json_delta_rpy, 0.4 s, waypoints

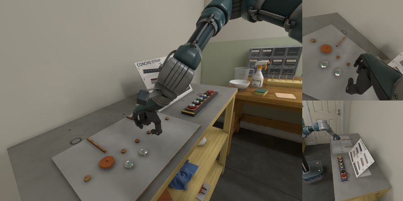R 504 -138 80, 0 0 -100, 98 -22 0, 24, tips 16 20 107, 16 74 107, 6 43 74, -10 40 66, -21 39 59. Base. Camera 283 194 352, 47 -80 -37, -88 -47 -9

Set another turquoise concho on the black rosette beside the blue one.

{"arm": {"position": {"x": 7.5, "y": 30.6, "z": -39.7}, "rotation": {"roll": 0.3, "pitch": 0.0, "yaw": 0.0}, "thumb": {"thumb_x": 0.0, "thumb_y": -0.1, "thumb_z": 0.0}, "index": {"index_x": -0.4, "index_y": -0.1, "index_z": 0.0}, "middle": {"middle_x": 0.0, "middle_y": 0.0, "middle_z": 0.1}, "ring": {"ring_x": 0.0, "ring_y": 0.0, "ring_z": 0.2}, "little": {"little_x": 0.4, "little_y": 0.0, "little_z": 0.0}}, "base": {"forward": -0.1, "left": -0.1, "turn_left": 0.0}}
